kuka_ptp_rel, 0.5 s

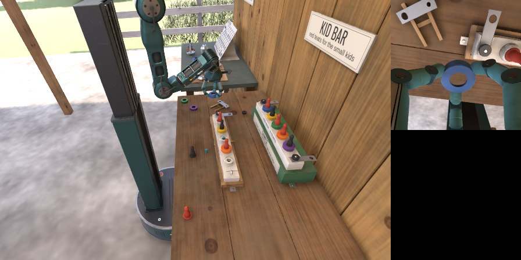R joints -10 -7 128 33 -95 135, 342 105 159, 0 1 -100, -42 -91 0, 42, tips 0 -26 151, 28 16 151, -25 14 152. Torso joints 840. Base. Camera 155 -908 747, 5 77 -64, 99 -11 -5

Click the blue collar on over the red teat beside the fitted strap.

PTP_REL {A1 25.17, A2 2.73, A3 -2.81, A4 9.60, A5 -12.31, A6 -17.24}
GRIP(26.8)
